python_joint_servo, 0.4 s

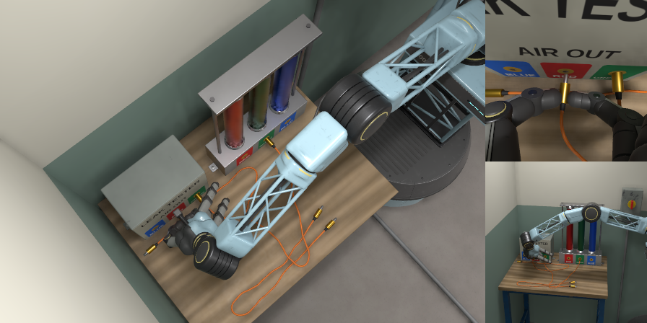R joints 3 71 8 51 131 -69 24, 956 -163 50, -2 -60 -80, -100 3 1, 6, tips 0 -18 160, 30 126 156, 0 12 159, -30 125 157. Torso joints 474. Base. Camera 993 134 1448, -19 -22 -96, -76 65 0
arm.servo_j([0.057, 1.242, 0.147, 0.886, 2.281, -1.202, 0.420])
arm.gripper.move(0.006)
arm.move_thumb(0.000, -0.018, 0.160)
arm.move_index(0.030, 0.126, 0.156)
arm.move_middle(0.000, 0.012, 0.159)
arm.move_ring(-0.030, 0.125, 0.157)
torso.move(0.474)
base.move(0.000, 0.000, 0.000)

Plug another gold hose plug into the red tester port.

arm.servo_j([0.057, 1.242, 0.148, 0.884, 2.281, -1.203, 0.419])
arm.gripper.move(0.000)
arm.move_thumb(0.000, 0.006, 0.142)
arm.move_middle(0.000, -0.021, 0.133)
arm.move_ring(-0.030, 0.127, 0.156)
base.move(0.000, 0.000, 0.001)
